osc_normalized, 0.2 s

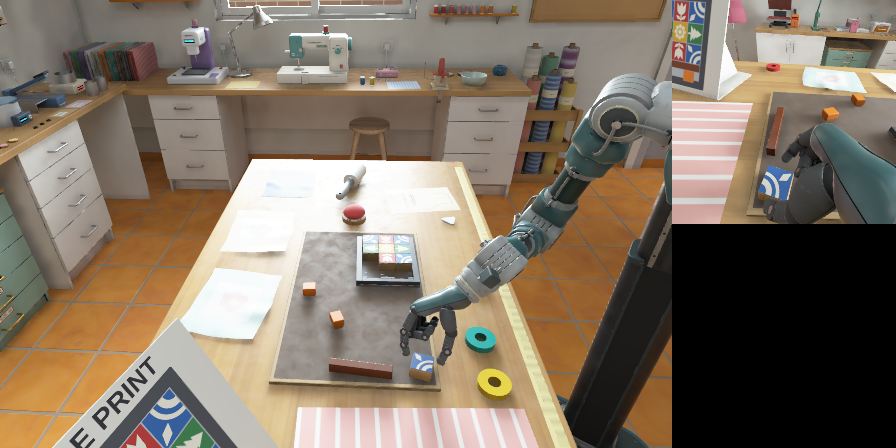R 464 -324 52, 52 17 -84, 31 -95 1, 31, tips 15 15 125, 15 79 125, 6 43 74, -10 40 66, -22 40 59. Base. Camera 1010 -97 702, -66 -52 -54, -61 79 -2

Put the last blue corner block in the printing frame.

[0.015, 0.007, -0.064, 0.000, 0.000, 0.000, 0.44, 0.000, 0.026, 0.000, 0.000, -0.023, 0.000, 0.000, 0.000, 0.000, 0.000, 0.000, 0.000, 0.000, 0.000, 0.000, 0.000, 0.000, 0.000]
